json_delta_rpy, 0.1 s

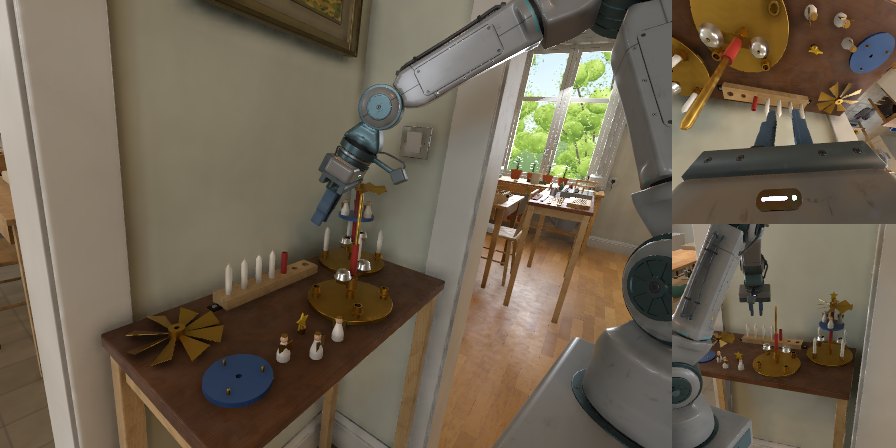R 568 89 206, 36 20 -91, -48 88 0, 22. Base. Camera 103 500 369, 69 -67 -27, -67 -73 9

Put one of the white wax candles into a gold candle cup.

{"arm": {"position": {"x": 26.2, "y": 2.0, "z": -2.8}, "rotation": {"roll": -0.7, "pitch": 1.4, "yaw": -1.6}}}
